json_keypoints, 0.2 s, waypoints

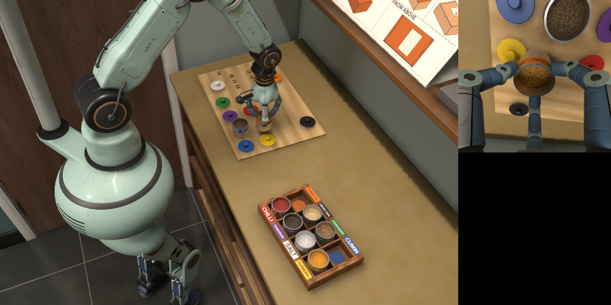R 426 -198 87, 0 0 -100, 80 61 0, 48, tips 0 -32 146, 27 16 146, -28 16 146. Base. Camera -447 -759 1090, 51 42 -75, 60 -80 -4
{"arm": {"points": [425.4, -197.8, 207.0, 398.8, -218.8, 86.9, 452.9, -177.6, 87.0], "thumb": [0.0, -32.1, 145.9], "index": [27.5, 15.9, 146.0], "middle": [-27.7, 16.3, 145.6]}, "base": [0.0, 0.0, 0.000]}

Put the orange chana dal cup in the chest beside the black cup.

{"arm": {"points": [394.8, -240.1, 217.0, 372.6, -255.3, 97.1, 416.7, -225.8, 96.9], "thumb": [0.0, -16.9, 140.4], "index": [7.9, 4.0, 137.2], "middle": [-9.0, 5.1, 137.6]}, "base": [0.1, 0.0, 0.000]}
